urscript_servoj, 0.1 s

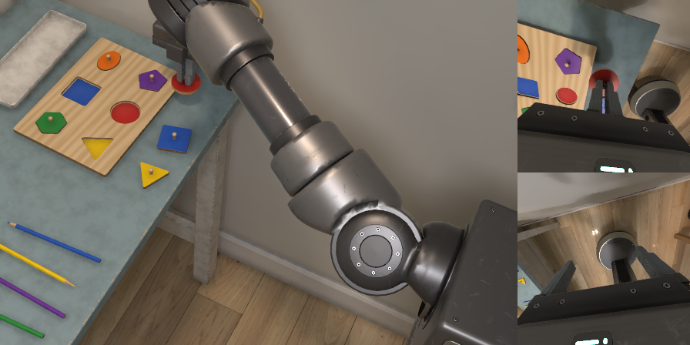R joints 134 -12 -108 83 -67 46 -172, 450 79 306, 0 0 -100, 0 -100 0, 110. L joints -51 120 8 70 -50 32 98, 433 707 74, 0 0 -100, 0 -100 0, 6. Torso joints 655. Camera -430 253 1119, 56 19 -81, 43 -90 9
servoj([2.3440, -0.2126, -1.8816, 1.4439, -1.1699, 0.8085, -3.0082]) # right
rq_move(0) # right
servoj([-0.8817, 2.0869, 0.1329, 1.2281, -0.8731, 0.5573, 1.7081]) # left
rq_move(240) # left
set_torso([0.655])

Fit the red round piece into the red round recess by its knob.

servoj([2.3442, -0.2134, -1.8822, 1.4428, -1.1699, 0.8087, -3.0088]) # right
servoj([-0.7796, 2.0386, 0.0364, 1.1948, -0.9113, 0.5807, 1.5988]) # left
rq_move(255) # left
